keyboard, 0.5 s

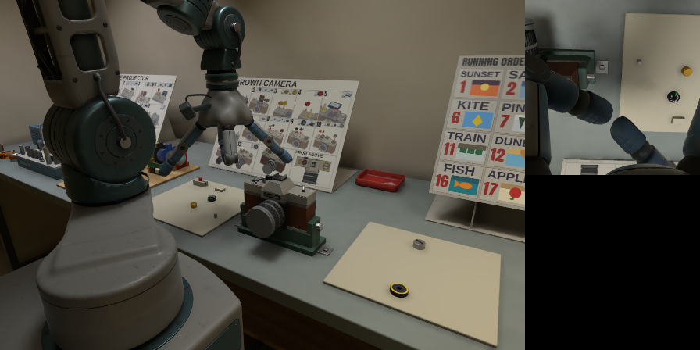R -74 227 640, 1 100 0, -21 1 98, 6, tips 0 -13 124, 122 0 140, 0 11 123, -123 0 140. Base. Camera 350, -1 35 94, 100 3 0

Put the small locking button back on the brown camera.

> a31 f70 w19 q11 z6 thumb 0 -2 4 index 2 0 -1 middle 0 5 4 ring -3 0 -3
